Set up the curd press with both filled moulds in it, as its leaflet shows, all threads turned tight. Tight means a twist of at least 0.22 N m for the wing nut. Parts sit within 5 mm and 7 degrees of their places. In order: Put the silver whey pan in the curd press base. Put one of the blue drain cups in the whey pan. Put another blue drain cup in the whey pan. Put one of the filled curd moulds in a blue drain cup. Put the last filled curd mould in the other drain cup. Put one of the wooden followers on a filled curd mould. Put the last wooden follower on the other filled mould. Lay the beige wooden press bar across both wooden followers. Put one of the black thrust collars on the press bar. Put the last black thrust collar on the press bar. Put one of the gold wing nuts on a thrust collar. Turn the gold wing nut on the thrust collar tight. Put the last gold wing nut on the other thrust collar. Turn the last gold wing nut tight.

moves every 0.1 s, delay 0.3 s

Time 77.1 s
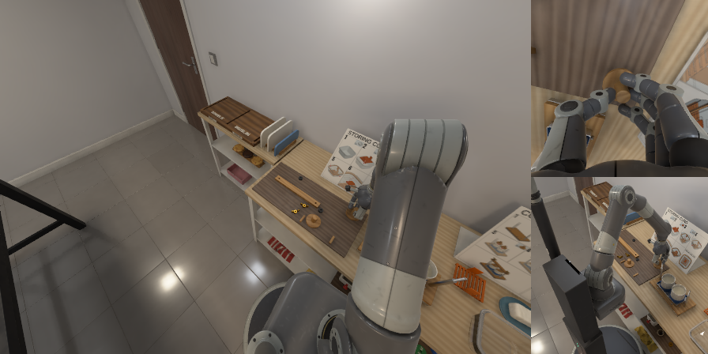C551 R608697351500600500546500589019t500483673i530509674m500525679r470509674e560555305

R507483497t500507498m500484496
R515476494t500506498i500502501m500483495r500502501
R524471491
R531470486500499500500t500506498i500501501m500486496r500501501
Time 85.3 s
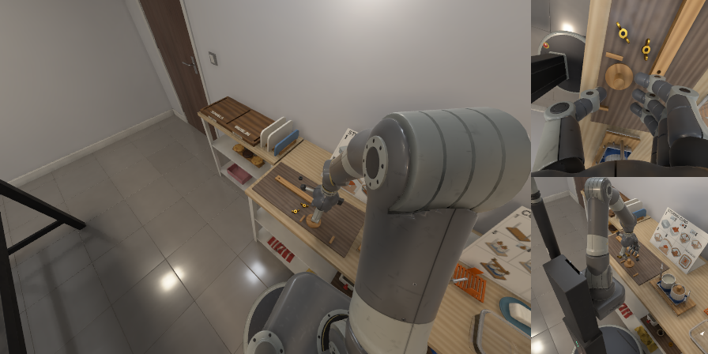C551 R556685343500600500548500588044t500466676i530533678m500532678r470532678e540538284

hold
hold
hold
hold
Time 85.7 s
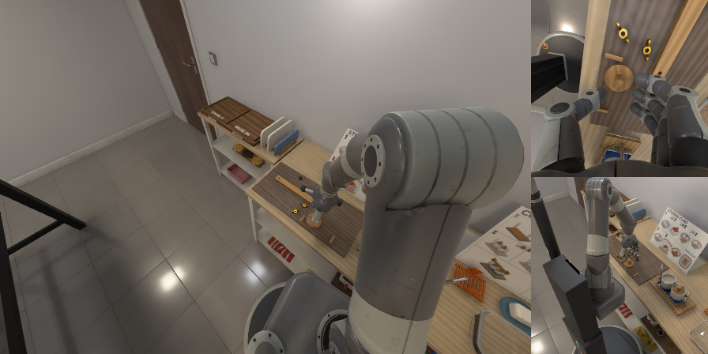C551 R556686343500600500548500588044t500466676i530533678m500532678r470532678e540539285

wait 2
R500507499
R500515499
R500520499
R500521499
R500517499
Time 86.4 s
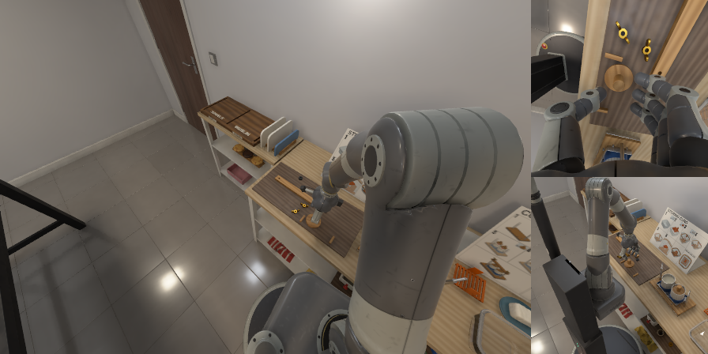C551 R557687343500600500548499588044t500466676i530533678m500532678r470532678e540539286

R500511500500501500500
R500505500
hold
hold
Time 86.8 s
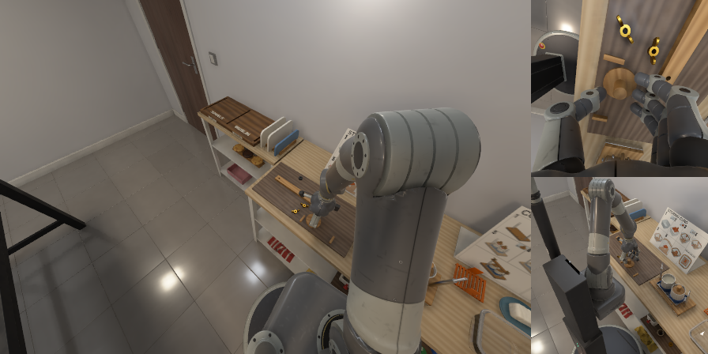C551 R557696343500600500548500588044t500466676i530533678m500532678r470532678e540543292

R500500500t500504500i500496500m500496500r500496500
Rt500511500i500488500m500488500r500488500
Rt500511500m500488500
Ri500494500m500494500r500494500
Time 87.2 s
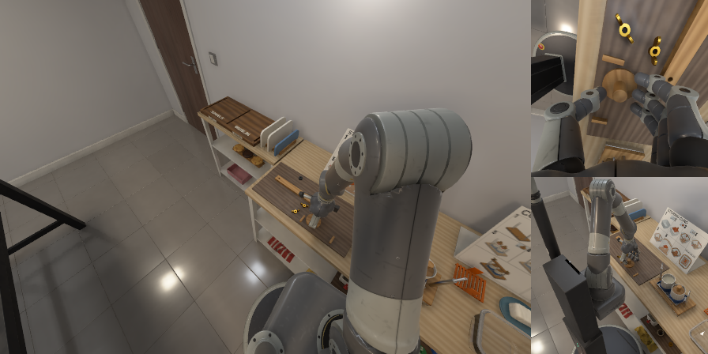C551 R557697343500600500549500587044t500466676i530533678m500532678r470532678e540544293

Rt500506498i500497499m500497499r500497499
Rt500514495i500493498m500493497r500493498
Rt500522491i500489496m500487495r500489496
Rt500521491i500490496m500485495r500490496
